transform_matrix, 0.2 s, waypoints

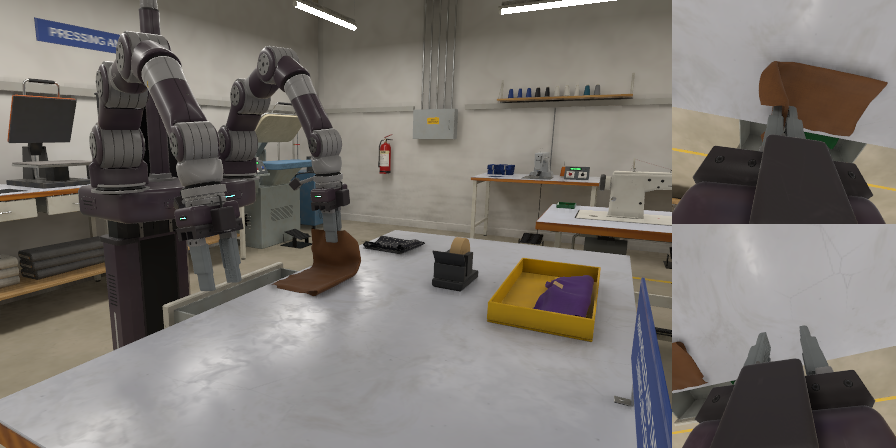R 563 -318 965, 20 0 -98, 0 -100 0, 44. L 491 96 954, 5 8 -100, 8 -99 -8, 8. Base. Camera 1143 -802 1195, -57 80 -19, 81 58 0
right matrix: 0.980 -0.003 0.198 0.563 -0.003 -1.000 0.003 -0.318 0.198 -0.004 -0.980 0.965; gripper: 0.044
left matrix: 0.996 0.078 0.048 0.491 0.074 -0.994 0.083 0.096 0.054 -0.080 -0.995 0.954; gripper: 0.008
base: 0.000 0.000 0.000

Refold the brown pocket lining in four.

right matrix: 0.980 -0.003 0.198 0.563 -0.003 -1.000 0.004 -0.319 0.198 -0.004 -0.980 0.964
left matrix: 0.996 0.070 0.057 0.493 0.062 -0.990 0.127 0.058 0.065 -0.123 -0.990 0.957; gripper: 0.004
